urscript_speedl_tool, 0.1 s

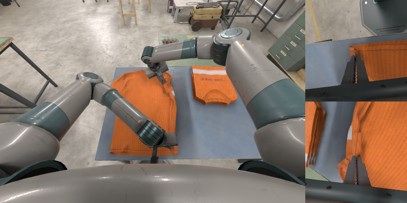R 72 605 548, 35 92 16, -90 37 -21, 4. L 96 641 128, 40 91 1, -91 40 -1, 4. Base. Head 0 57. Camera 1502, 0 84 54, 100 0 0

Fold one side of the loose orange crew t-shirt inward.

speedl(in_tool([-0.028, 0.082, -0.001, 0.19, -0.04, -0.45]), a=5) # right
rq_move(253) # right
speedl(in_tool([-0.001, 0.055, -0.007, 0.22, -0.01, 0.00]), a=5) # left
rq_move(251) # left
set_base([0.000, 0.000, 0.00])
set_head([0.00, 0.00])
